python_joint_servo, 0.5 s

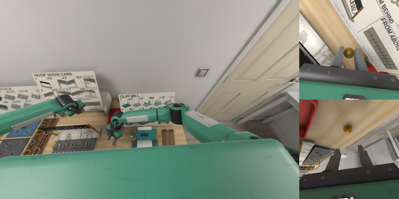R joints 48 -7 -97 72 -97 58 114, 315 258 90, -44 39 -81, -66 -75 0, 44. L joints 54 73 -85 107 -132 62 93, 517 486 183, 27 21 -94, 70 -71 4, 26. Torso joints 908. Base. Camera 128 -1 839, 58 -4 -82, -6 -100 0
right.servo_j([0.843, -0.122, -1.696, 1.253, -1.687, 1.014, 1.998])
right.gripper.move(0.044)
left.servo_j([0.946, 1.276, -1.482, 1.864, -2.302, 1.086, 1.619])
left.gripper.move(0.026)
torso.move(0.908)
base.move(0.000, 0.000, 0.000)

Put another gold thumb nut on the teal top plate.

right.servo_j([0.769, -0.148, -1.711, 1.108, -1.676, 0.966, 1.867])
left.gripper.move(0.000)
